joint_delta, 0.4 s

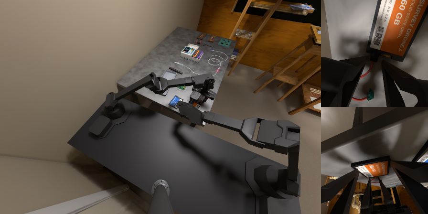R joints 80 41 73 -41 75 105, 278 4 870, 62 -16 -77, 20 98 -5, 62. L joints 57 60 27 2 91 45, 375 -37 867, -1 -5 -100, 21 98 -5, 28. Camera -145 29 1492, 48 23 -85, 43 -90 0

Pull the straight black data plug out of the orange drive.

R500500500500500500499 L502510489500497501501
